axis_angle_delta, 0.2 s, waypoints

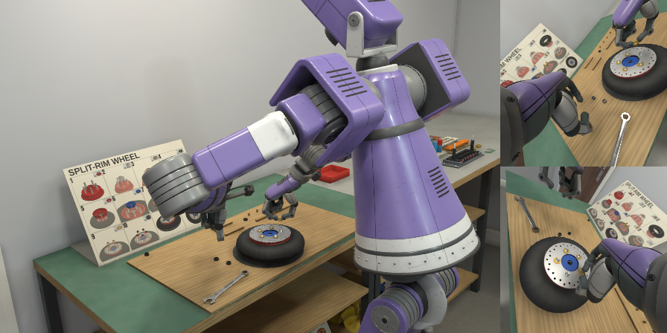R 358 -40 89, 0 0 -100, 72 69 0, 3, tips 18 33 106, 19 58 109, 6 44 64, -10 42 57. L 358 196 122, 0 0 -100, -86 50 0, 13, tips 17 -27 107, 17 -67 108, 7 -44 74, -10 -40 66. Base. Camera -591 967 709, 69 -65 -31, -70 -71 -5

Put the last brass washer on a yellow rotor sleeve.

right position: -1.7 1.5 -0.7; rotation: 0.00 0.66 0.75 0.9; gripper: 0.0; thumb: 0.0 0.4 -0.2; index: 0.1 -0.5 -0.3; middle: 0.0 0.0 0.0; ring: 0.0 -0.1 0.1
left position: 0.0 0.0 0.0; gripper: 1.3; thumb: 0.0 0.0 0.0; index: 0.0 0.0 0.0; middle: 0.0 0.0 0.0; ring: 0.0 0.0 -0.1
base: 0.0 0.0 0.0
